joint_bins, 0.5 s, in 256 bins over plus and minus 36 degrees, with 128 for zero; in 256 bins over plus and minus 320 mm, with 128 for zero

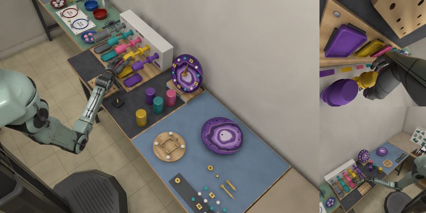R joints -33 9 95 10 -29 -139, 677 359 114, 97 16 17, -2 77 -64, 69, tips 19 12 149, 31 100 150, 8 101 150, -13 48 79. Torso joints 604. Base. Camera 131 -614 1210, 36 44 -82, 78 -63 1

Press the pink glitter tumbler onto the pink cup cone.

120 111 183 103 78 177 154 128 128 128 128 128 128 128 128 128 128 128 128 128 128 128 128
